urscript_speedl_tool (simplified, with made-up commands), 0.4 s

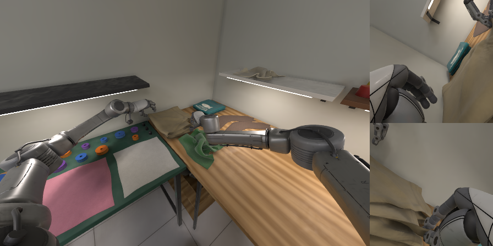R 59 443 661, -11 88 46, -21 -47 86, 0, tips 19 53 131, 27 62 137, 6 49 130, -11 51 132. L -233 393 729, 12 77 62, -75 49 -46, 45, tips 13 -20 134, 25 -81 135, 7 -81 136, -11 -82 131. Base. Head 15 33. Camera 499, 0 55 84, 100 0 0

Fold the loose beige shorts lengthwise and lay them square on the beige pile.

right: speedl(in_tool([0.000, 0.000, 0.000, 0.00, 0.00, 0.00]), a=5)
right: rq_move(213)
right: set_thumb([-0.020, -0.132, 0.055])
right: set_index([0.014, 0.094, 0.032])
right: set_middle([0.003, 0.043, 0.013])
right: set_ring([0.000, 0.038, 0.000])
left: speedl(in_tool([0.000, 0.000, 0.000, 0.00, 0.00, 0.00]), a=5)
left: rq_move(144)
left: set_thumb([0.000, 0.000, 0.000])
left: set_index([0.000, 0.000, 0.000])
left: set_middle([0.000, 0.000, 0.000])
left: set_ring([0.000, 0.000, 0.000])
set_base([0.000, 0.000, 0.000])
set_head([0.00, 0.00])
